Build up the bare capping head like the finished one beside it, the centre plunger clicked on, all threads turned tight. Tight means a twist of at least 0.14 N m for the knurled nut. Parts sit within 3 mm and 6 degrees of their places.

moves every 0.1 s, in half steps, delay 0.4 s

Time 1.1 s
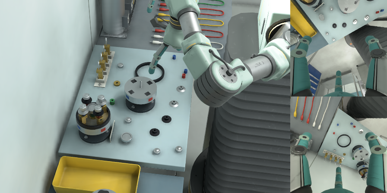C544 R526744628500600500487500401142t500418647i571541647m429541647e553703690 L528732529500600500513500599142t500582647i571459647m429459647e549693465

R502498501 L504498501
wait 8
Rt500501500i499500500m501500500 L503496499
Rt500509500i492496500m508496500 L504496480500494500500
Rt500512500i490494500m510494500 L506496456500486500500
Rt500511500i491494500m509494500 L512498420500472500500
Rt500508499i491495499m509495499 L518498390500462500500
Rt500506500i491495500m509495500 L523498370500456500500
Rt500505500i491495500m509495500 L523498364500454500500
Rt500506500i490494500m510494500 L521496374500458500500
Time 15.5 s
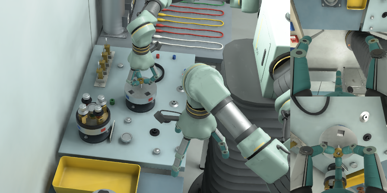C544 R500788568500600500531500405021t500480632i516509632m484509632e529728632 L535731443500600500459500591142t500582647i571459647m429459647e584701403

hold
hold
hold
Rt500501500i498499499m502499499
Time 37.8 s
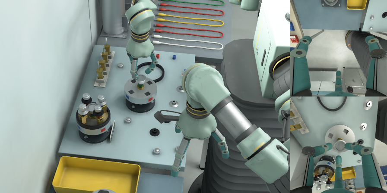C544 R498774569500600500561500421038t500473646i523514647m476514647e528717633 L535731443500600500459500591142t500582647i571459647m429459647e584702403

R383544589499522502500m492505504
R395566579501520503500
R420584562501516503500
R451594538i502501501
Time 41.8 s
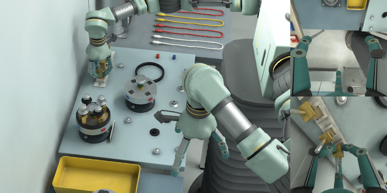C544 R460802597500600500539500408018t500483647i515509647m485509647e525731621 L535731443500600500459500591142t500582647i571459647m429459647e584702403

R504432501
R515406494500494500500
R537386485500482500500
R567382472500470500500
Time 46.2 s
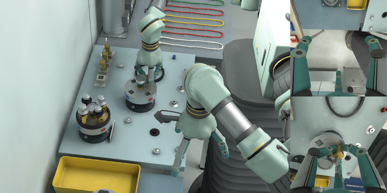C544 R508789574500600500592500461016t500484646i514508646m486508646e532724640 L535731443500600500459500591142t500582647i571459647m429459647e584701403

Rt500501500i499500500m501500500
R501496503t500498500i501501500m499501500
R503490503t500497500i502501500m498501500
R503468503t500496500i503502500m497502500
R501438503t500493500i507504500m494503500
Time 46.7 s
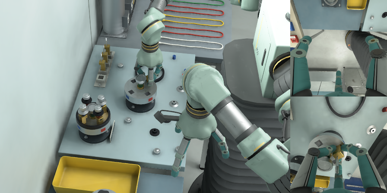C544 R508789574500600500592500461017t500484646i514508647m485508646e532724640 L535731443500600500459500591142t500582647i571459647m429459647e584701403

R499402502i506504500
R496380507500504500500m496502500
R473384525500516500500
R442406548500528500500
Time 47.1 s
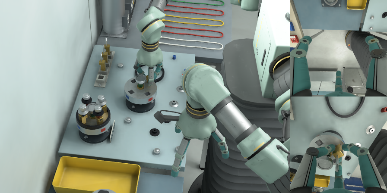C544 R508788574500600500592500461022t500481646i516509647m483510646e532724640 L535731443500600500459500591142t500582647i571459647m429459647e584702403

R411444571500544500500
R390476588500552500500
R381504597500558500500
R378522598500558500500
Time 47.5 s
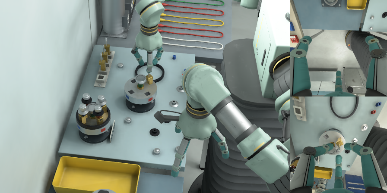C544 R505770576500600500590500457034t500475646i522513647m478513647e532713641 L535731443500600500459500591142t500582647i571459647m429459647e584701403

R381538595499558502500
R385550592501556503500
R392568588501554503500
R404582579501548503500
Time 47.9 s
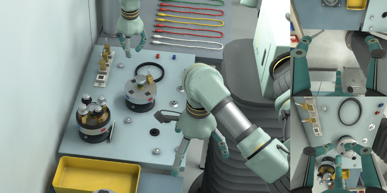C544 R488766589501600500575499433035t500475646i522513647m478513647e533709643 L535731444500600500459500591142t500582647i571459647m429459647e584701403

R431598559501536503500
R459602535
R484592516
R496570505
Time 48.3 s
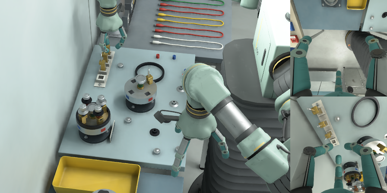C544 R471773602501600500554499416035t500475646i522513647m478513647e531713639 L535731443500600500459500591142t500582647i571459647m429459647e584702403

R502546501
R504526501500502500500
R504514501
hold
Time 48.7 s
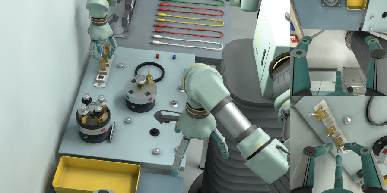C544 R461789610501600500540500408035t500475646i522513647m478513647e528723632 L535731443500600500459500591142t500582647i571459647m429459647e584702403

hold
hold
hold
R504504499
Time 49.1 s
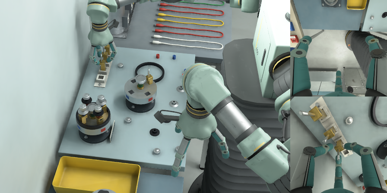C544 R461795610500600500539500408035t500475646i522513647m478513647e528727631 L535731443500600500459500591142t500582647i571459647m429459647e584702403

R505512497
R505524497
R504532499
R504530501
R504524501
hold
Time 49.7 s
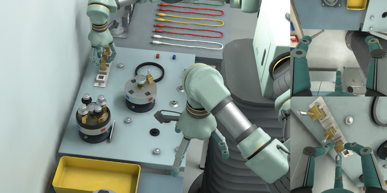C544 R461796609501600500539500408035t500475646i522513647m478513647e528727631 L535731443500600500459500591142t500582647i571459647m429459647e584702403

R504506501
hold
hold
hold
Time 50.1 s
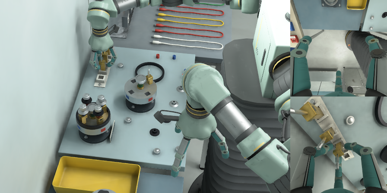C544 R461801609501600500539500408035t500475646i522513647m478513647e528730630 L535731443500600500459500591142t500582647i571459647m429459647e584702403

R503496503500498500500t500503501i496498500m504498500
Rt500504501i495497500
Rt500504500m505498500
Rt500506500i495497500m505497500
Rt500506500i495497500m505497500
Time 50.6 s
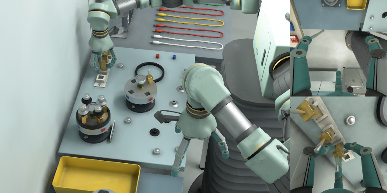C544 R461802609501600500539500408035t500475646i522513647m478513647e528731629 L535731443500600500459500591142t500582647i571459647m429459647e584702403

Rt500505500i495497500m505497500
Rt500506500i495497500m505497500
Rt500503498i496498498m504498498
Rt500506496i492495495m507496495
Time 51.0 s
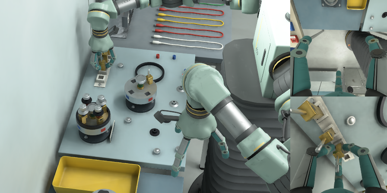C544 R461802609501600500540500408022t500481647i517510647m483510647e528731629 L535731443500600500459500591142t500582647i571459647m429459647e584702403

Rt500509495i488493493m511493493
Ri488493493
hold
R504490501i489494494
R504480501
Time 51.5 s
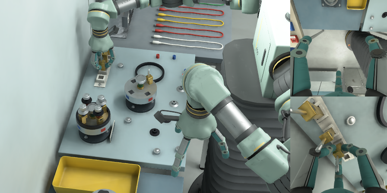C544 R461802609501600500540500408017t500484647i515508647m485509647e528731629 L535731443500600500459500591142t500582647i571459647m429459647e584702403

R504458501
R504430501
R511400491499506502500
R527378475499514502500
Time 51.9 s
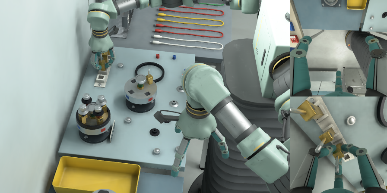C544 R461802609501600500540500408016t500484646i514508647m486508646e528731629 L535731443500600500459500591142t500582647i571459647m429459647e584702403

R548374453500524500500
R570384431500532500500
R584404414501540498500e509462518
R594424403498544499500
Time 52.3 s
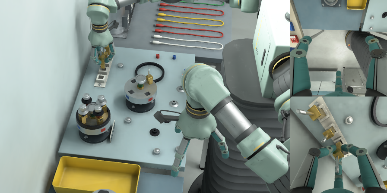C544 R461794609500600500539500408016t500484646i514508647m486508646e528726632 L535731443500600500459500591142t500582647i571459647m429459647e584702403

R598442398498548499500
R601456395498550499500
R602468393501552498500
R604482392501552498500
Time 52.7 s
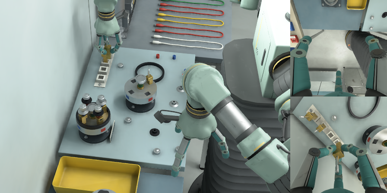C544 R470775599500600501524501403016t500484646i514508647m486508646e530715637 L535731443500600500459500591142t500582647i571459647m429459647e584702403

R603496393501552498500
R601514395498550499500
R586536413498542499500
R562556436498530499500
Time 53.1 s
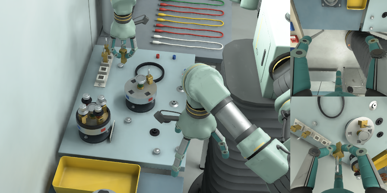C544 R486767582500600500497500400016t500484646i514508647m486508646e530715637 L535731443500600500459500591142t500582647i571459647m429459647e584702403

R537562466498518499500
R518558485
R508542496
R504528501
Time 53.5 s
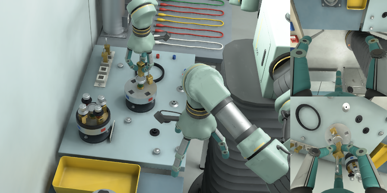C544 R502769565500600501470501405016t500484646i514508647m486508646e527720630 L535731443500600500459500591142t500582647i571459647m429459647e584702403

R501514503i489493494m511495494
hold
hold
hold
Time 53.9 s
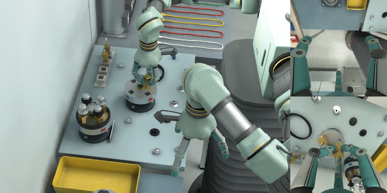C544 R506778560500600500463500407016t500484646i514508647m486508646e527728627 L535731443500600500459500591142t500582647i571459647m429459647e584702403

hold
R504504501
R504510501500502500500
R504516501
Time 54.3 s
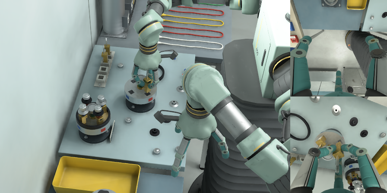C544 R506781560500600500463500407016t500484646i514508647m486508646e527730627 L535731443500600500459500591142t500582647i571459647m429459647e584702403

R504514501
R504512501
R504510501
hold
hold
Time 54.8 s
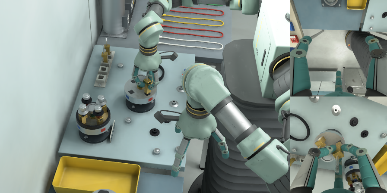C544 R506782560500600500462500407016t500484646i514508647m486508646e527731627 L535731443500600500459500591142t500582647i571459647m429459647e584702403

R501500503
hold
hold
hold
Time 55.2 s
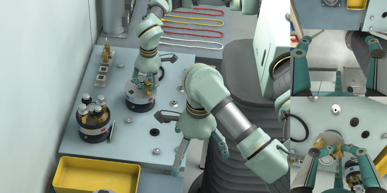C544 R506785560500600500462500408016t500484646i514508647m486508646e527732627 L535731443500600500459500591142t500582647i571459647m429459647e584702403

R502510501
R502524501
R504528501
R503520503
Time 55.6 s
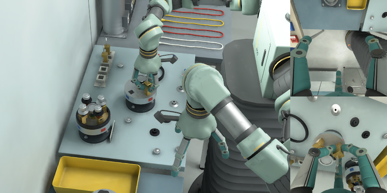C544 R506785560500600500462500408016t500484646i514508647m486508646e527733627 L535731443500600500459500591142t500582647i571459647m429459647e584702403

Ri488494494m510494495
hold
hold
Rt500504498i494497497m505497497
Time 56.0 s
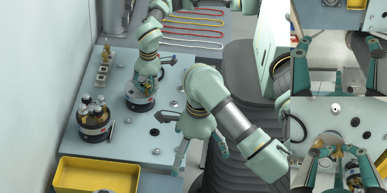C544 R506788560500600500462500408016t500484646i514508647m486508646e528735627 L535731443500600500459500591142t500582647i571459647m429459647e584702403

R502496501t500499500i500499500m501500500
Rt500498500i502500500m499501500
R502490501t500497500i503501500m498501500
R504468501t500497500i503502500m497502500
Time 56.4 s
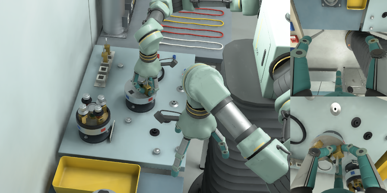C544 R506789560500600500462500408016t500485646i514508647m486508646e528735627 L535731443500600500459500591142t500582647i571459647m429459647e584702403

R501438503t500493500i506504500m493504500
R497400509500496500500m494503500
R489374521500492500500t500495500m496502500
R468376550500482500500
R447398581500472500500
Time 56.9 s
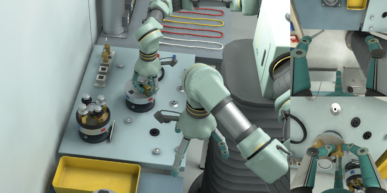C544 R506787560500600500462500408024t500480647i517510647m482510647e528735627 L535731443500600500459500591142t500582647i571459647m429459647e584702403

R427436610500460500500
R415466626500454500500
R411492632500452500500
R410510634500452500500
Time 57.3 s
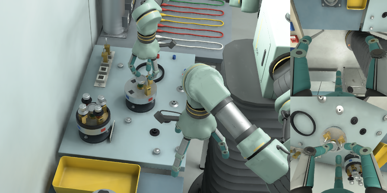C544 R503769564500600500467500406035t500475647i522513647m478513647e527722629 L535731443500600500459500591142t500582647i571459647m429459647e584702403

R411524632499452502500
R411534632499452502500
R412546629501452503500
R415556626501452503500
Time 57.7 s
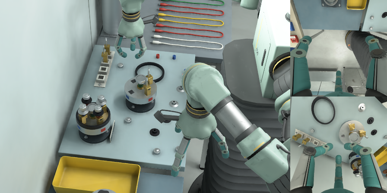C544 R489764584501600500491500400035t500474647i522513647m478513647e531713639 L535731444500600500459500591142t500582647i571459647m429459647e584702403

R422570617501456503500
R431582605501460503500
R454594575502472501500
R475598544502482501500
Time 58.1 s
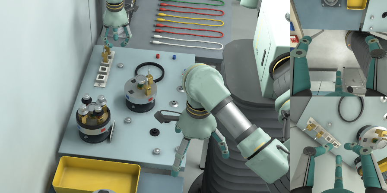C544 R476768602501600500514499401035t500474647i522513647m478513647e534712644 L535731443500600500459500591142t500582647i571459647m429459647e584702403

R492586518
R498566506
R502542501499500502500
R502526501
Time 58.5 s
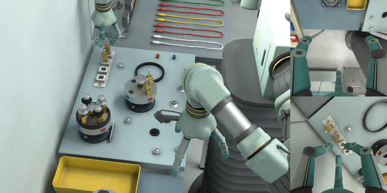C544 R464783621501600500537500407035t500474647i522513647m478513647e532718641 L535731443500600500459500591142t500582647i571459647m429459647e584702403

R504514499
hold
hold
hold
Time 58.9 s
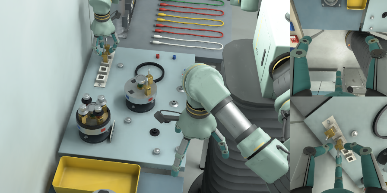C544 R463794622500600500539500408035t500474647i522513647m478513647e531725638 L535731443500600500459500591142t500582647i571459647m429459647e584702403

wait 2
R504504501
R504512499
R504524499
R503532499
R504532501
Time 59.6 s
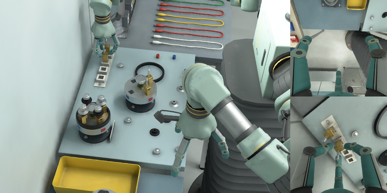C544 R463795622500600500539500408035t500474647i522513647m478513647e531726638 L535731443500600500459500591142t500582647i571459647m429459647e584702403

R502526501
hold
R504506501
hold
